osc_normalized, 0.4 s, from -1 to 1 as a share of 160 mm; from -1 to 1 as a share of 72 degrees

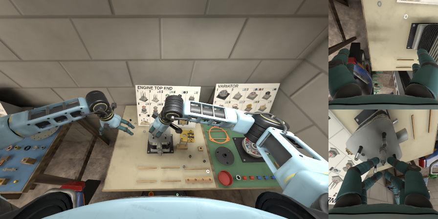R 396 38 1027, 14 32 -94, -89 46 3, 15, tips 18 -15 131, 19 16 131, -19 9 128, -19 -10 129. L 398 245 1004, -1 0 -100, 0 -100 0, 112, tips 19 77 124, 19 -77 124, -19 -77 124, -19 77 125. Base. Head 0 52. Camera 129 0 1526, 62 0 -79, 0 -100 0

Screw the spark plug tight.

[-0.082, -0.010, -0.001, 0.003, -0.002, 0.668, 0.69, 0.000, -0.006, 0.000, 0.000, 0.007, 0.001, 0.000, 0.035, 0.013, 0.000, -0.033, 0.017, 0.000, 0.000, 0.000, 0.000, 0.000, 0.000, -1.00, 0.000, 0.000, 0.000, 0.000, 0.000, 0.000, 0.000, 0.000, 0.000, 0.000, 0.000, 0.000, 0.000, 0.000, 0.000, 0.000, 0.000]
